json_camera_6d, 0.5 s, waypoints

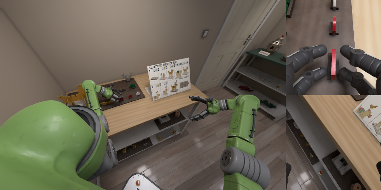R 329 88 668, -70 20 68, 19 -87 45, 126, tips 18 -74 147, 18 74 147, -18 74 147, -18 -74 147. L -198 15 857, 65 30 70, 40 65 -64, 17, tips 19 16 146, 18 -17 146, -18 -17 146, -18 17 146. Base. Head 33 45. Camera 677, 0 -70 -71
{"right": {"position": [0.329, 0.088, 0.668], "rotation": [-0.684, -0.449, -0.575, 0.195, -0.872, 0.450], "gripper": 0.126, "thumb": [0.018, -0.074, 0.147], "index": [0.018, 0.074, 0.147], "middle": [-0.018, 0.074, 0.147], "ring": [-0.018, -0.074, 0.147]}, "left": {"position": [-0.198, 0.015, 0.857], "rotation": [0.648, -0.699, -0.304, 0.400, 0.651, -0.645], "gripper": 0.017, "thumb": [0.019, 0.016, 0.146], "index": [0.018, -0.017, 0.146], "middle": [-0.018, -0.017, 0.146], "ring": [-0.018, 0.017, 0.146]}, "base": [0.000, 0.000, 0.000], "head": [0.567, 0.786]}

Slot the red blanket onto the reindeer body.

{"right": {"position": [0.329, 0.088, 0.668], "rotation": [-0.684, -0.449, -0.575, 0.195, -0.872, 0.450], "gripper": 0.126, "thumb": [0.018, -0.074, 0.147], "index": [0.018, 0.074, 0.147], "middle": [-0.018, 0.074, 0.147], "ring": [-0.018, -0.074, 0.147]}, "left": {"position": [-0.198, 0.015, 0.857], "rotation": [0.648, -0.698, -0.304, 0.400, 0.652, -0.644], "gripper": 0.009, "thumb": [0.019, 0.012, 0.146], "index": [0.018, -0.013, 0.146], "middle": [-0.018, -0.013, 0.146], "ring": [-0.018, 0.013, 0.146]}, "base": [0.000, 0.000, 0.000], "head": [0.567, 0.786]}
